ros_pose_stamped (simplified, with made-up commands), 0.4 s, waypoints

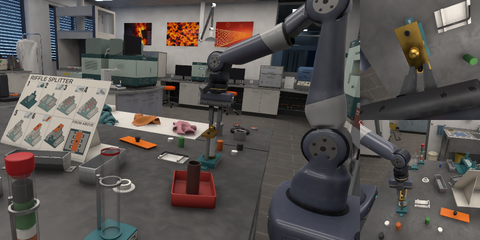R 409 -64 130, 0 -1 -100, 100 6 0, 16. Base. Camera 126 781 341, 44 -87 -22, -89 -46 5
pose: {position: {x: 0.4092, y: -0.0638, z: 0.1302}, orientation: {x: 0.685, y: 0.728, z: -0.002, w: 0.005}}
gripper: {position: 0.0157}
base: {forward: 0.0000, left: 0.0000, turn_left: 0.000}

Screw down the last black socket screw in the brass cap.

pose: {position: {x: 0.4092, y: -0.0644, z: 0.1304}, orientation: {x: 0.559, y: 0.829, z: -0.001, w: 0.005}}
gripper: {position: 0.0012}
base: {forward: -0.0001, left: 0.0000, turn_left: 0.000}
